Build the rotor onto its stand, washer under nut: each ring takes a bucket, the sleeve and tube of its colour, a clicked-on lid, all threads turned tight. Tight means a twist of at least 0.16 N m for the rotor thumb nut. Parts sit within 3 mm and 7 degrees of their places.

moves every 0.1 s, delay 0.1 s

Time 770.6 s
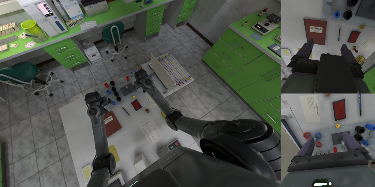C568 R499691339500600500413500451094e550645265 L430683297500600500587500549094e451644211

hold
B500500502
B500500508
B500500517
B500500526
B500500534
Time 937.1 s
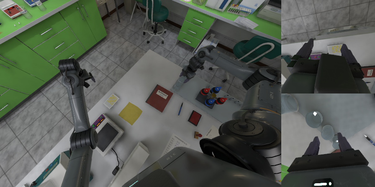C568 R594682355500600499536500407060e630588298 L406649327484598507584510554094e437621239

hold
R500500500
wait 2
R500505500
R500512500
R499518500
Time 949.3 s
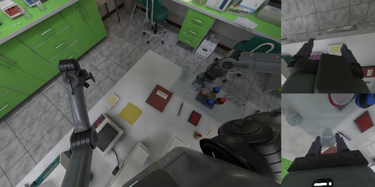C568 R607661326492600497535500407048e642547281 L406649327484599507584510554094e437621239

R532463477498500503500
R532464476498500503500
R533466475498500504500
R534473475498500505500
R534484475498500505500
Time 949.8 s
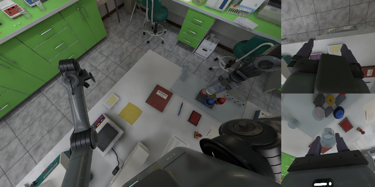C568 R624642312486599494535499407048e640523262 L406649327484599507584510554094e437621239

R530504477
R524523482
R516537488
R509544494
R503541497
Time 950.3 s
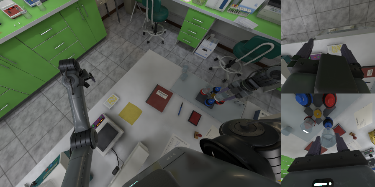C568 R638651303482598492536499407048e641523257 L406649327484599507584510554094e437621239

R501532499
R500521500
R500512500
R500505500
hold
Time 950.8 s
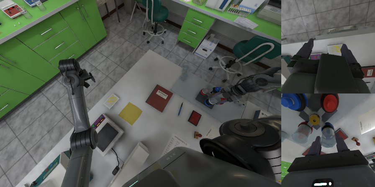C568 R638664302483598492536499407048e644533264 L406649327484598507584510554094e437621239

hold
hold
R500500500
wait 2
R501501500
R501503500500500501500
R500505500
R498504500
R497503499501500499500
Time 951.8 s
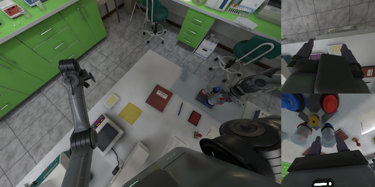C568 R638666302482598492536499407048e645534264 L406649327484599507584510554094e437621239

R497504499502500497500
R498505499503500494500
R498504499503500492500
R498503499503500490500
R498503499503500491500
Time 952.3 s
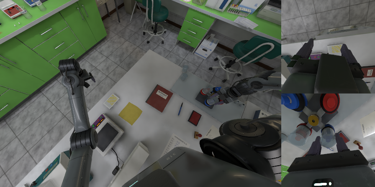C568 R637668302492600497536500407048e645534264 L406649327484598507584510554094e437621239

R498502499502500494500
R499502500501500497500
R500503500
R500504500
R501504500
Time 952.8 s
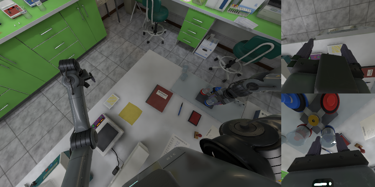C568 R636669301500600500536500407048e645534265 L406649327484598507584510554094e437621239

R501505500
R500506500
R500508500
R500509500
R500500500
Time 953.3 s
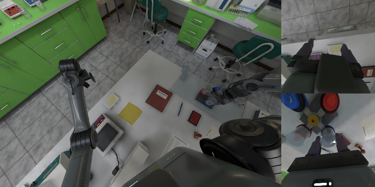C568 R636670301500600500536500407048e645534266 L406649327484599507584510554094e437621239

hold
hold
hold
hold
hold
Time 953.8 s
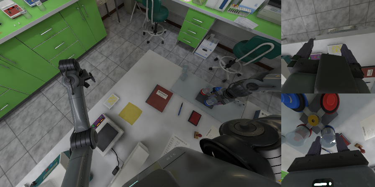C568 R636670301500600499536500407048e645534265 L406649327484598507584510554094e437621239

hold
R500500500500500500513
hold
hold
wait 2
R500499500
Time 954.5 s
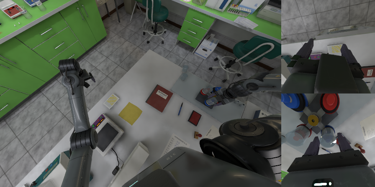C568 R636670301499600499536500407061e645534265 L406649327484599507584510554094e437621239

R500493500
R500486501
R499475504
R496467508
R491472520
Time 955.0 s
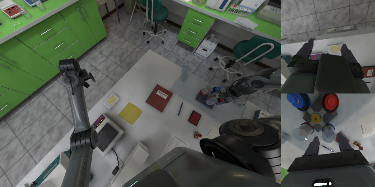C568 R635659303500600500536500407061e643527261 L406649327484599507584510554094e437621239

R486484531
R481497540
R478507545
R477511547
R478512546
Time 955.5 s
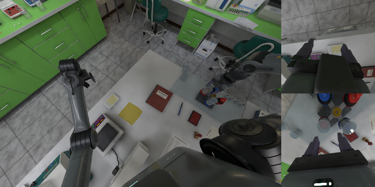C568 R626657322499600499536500407061e643533269 L406649327484598507584510554094e437621239

R479512546
R479511547
R478511547501500499500
R478512547
R479513546
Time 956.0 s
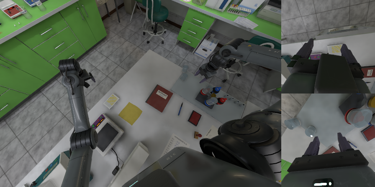C568 R614663348500600500536500407061e641557286 L406649327484598507584510554094e437621239

R479516544e474558527
R482524537e470547525
R485530529
R492532516
R498528508
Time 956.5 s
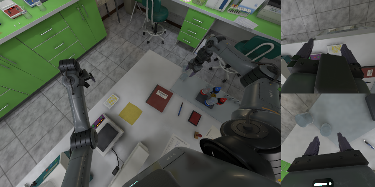C568 R604678367499600499536499407061e625589302 L406649327484598507584510554094e437621239

R501520504
R501512502
R501506501
hold
hold
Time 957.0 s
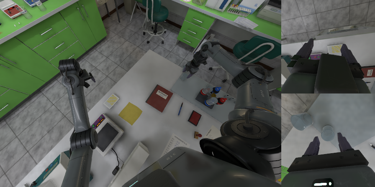C568 R604684369500600500536500407061e623592302 L406649327484598507584510554094e437621239

hold
hold
R500505500
R500511500
R499518500
R499521500500500500478
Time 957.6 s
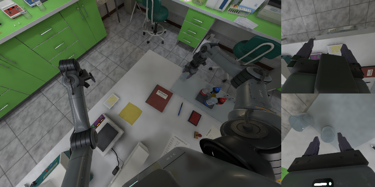C568 R604687369500600500536500407061e623593302 L406649327484599507584510554094e437621239

R499517500
R499510500
R500505500
hold
hold
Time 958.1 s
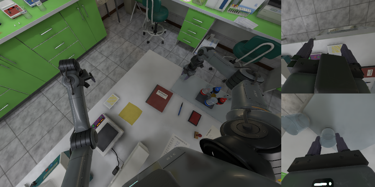C568 R604694369500600500536500407048e620597303 L406649327484598507584510554094e437621239

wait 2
R501499500
R501494500
R502486499500500501500
R509475493
R518466487499500502500
R526462482499500503500
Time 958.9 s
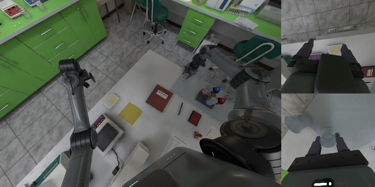C568 R606688367500600500536500407048e624593301 L406649327484598507584510554094e437621239

R530462478498500503500
R531463476498500503500
R531463476498500504500
R532463476498500504500
R532463476499500503500
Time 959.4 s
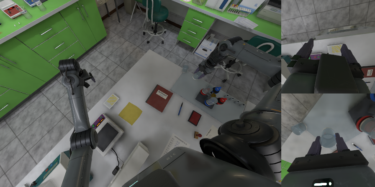C568 R621667356494600498536500407048e639569291 L406649327484599507584510554094e437621239

R532463476499500503500
R532463476498500503500
R532464476498500504500
R533466475499500504500e503472476
R534473474498500505500
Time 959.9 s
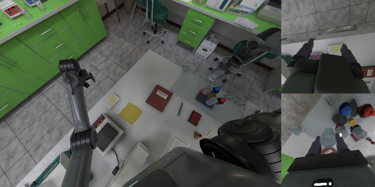C568 R639647342488599495536500407048e642542279 L406649327484599507584510554094e437621239

R534484473498500505500
R530503477
R524522482499500501500
R515538488
R508545494
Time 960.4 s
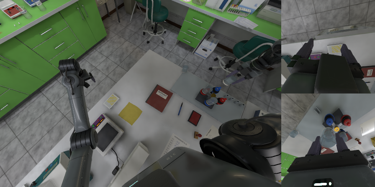C568 R656644329482598493536500407048e643537272 L406649327484599507584510554094e437621239

R504541498
R502532500
R501521500
R500512500
R500506500
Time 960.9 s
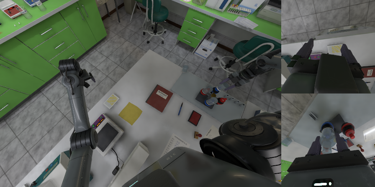C568 R658664328482598492536499407048e645548277 L406649327484598507584510554094e437621239

hold
hold
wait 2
R499500500
R498500500501500499500
R499502501
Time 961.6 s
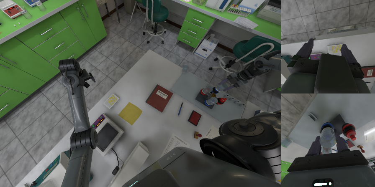C568 R658665328482598493536500407048e645548277 L406649327484598507584510554094e437621239

R500504500
R500505500
R498504499
R497504499501500499500
R497504499502500496500
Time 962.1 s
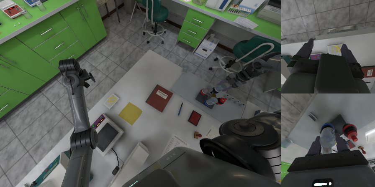C568 R657667328484598494536500407048e645549277 L406649327484598507584510554094e437621239

R498504499502500494500
R498504499503500492500
R498504499504500491500
R498503500503500492500
R499502500502500494500
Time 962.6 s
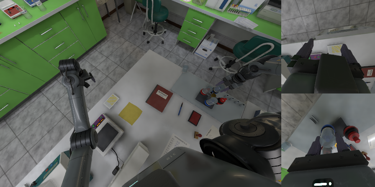C568 R656669327497600499536501407048e645546275 L406649327484599507584510554094e437621239

R500502500
R500503500
R500504500
R500504500
R500505500
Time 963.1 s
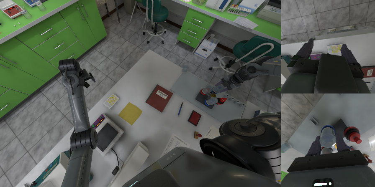C568 R656670327500600500536500407048e645546275 L406649327484599507584510554094e437621239

R500506500
R499507499
R499509499
R499510499
R499511499
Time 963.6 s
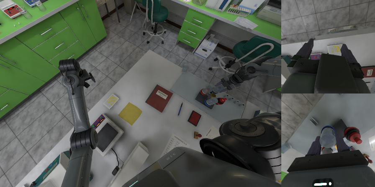C568 R656671328500600500535500406048e645547275 L406650327484599507584510554094e437621239

hold
R499501498500500500500
hold
hold
R499501499
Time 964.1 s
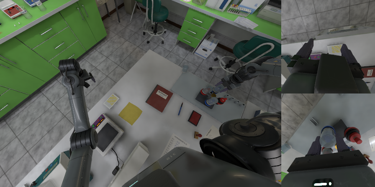C568 R656670328501600501535500406048e645547275 L406649327484599507584510554094e437621239

hold
hold
R499501499500500500512
hold
hold
hold
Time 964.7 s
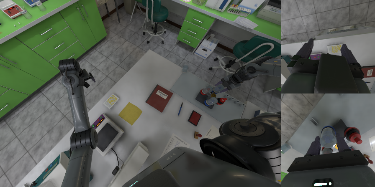C568 R656671327501600501535500406060e645546275 L406649327484598507584510554094e437621239

hold
R500498500
R500493500
R500486500
R500476501
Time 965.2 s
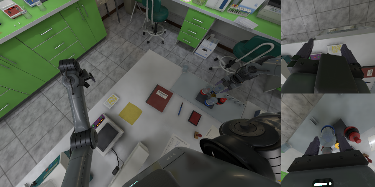C568 R656668327501600500535500406060e645546274 L406649327484598507584510554094e437621239

R498471502
R496478506500498500500
R493489511500496499500
R487499518501493497500
R482506526501490496500
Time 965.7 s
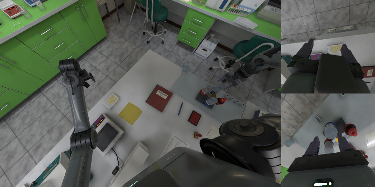C568 R654658331502600501539500408060e645540272 L406649327484598507584510554094e437621239

R477510535501486495500
R473512541501484493500
R471513543502484493500
R471514543502484493500
R471513544502484493500
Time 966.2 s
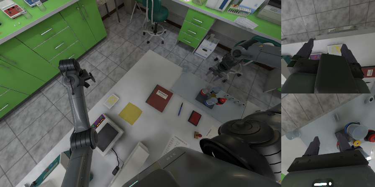C568 R638665354514599507565496424060e641559287 L406649327484598507584510554094e437621239

R470513544502484493500
R471513544502484493500
R470513544501484493500e470545527
R470513544502483493500
R470512545502483493500
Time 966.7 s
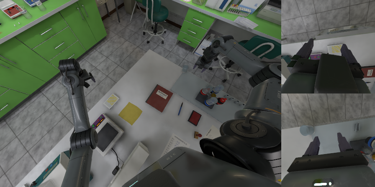C568 R623671375521597514583489445060e631582298 L406649327484598507584510554094e437621239

R474511540502486493500
R477509535502488494500
R484507526502489495500
R490506518502491496500
R494511511502494497500
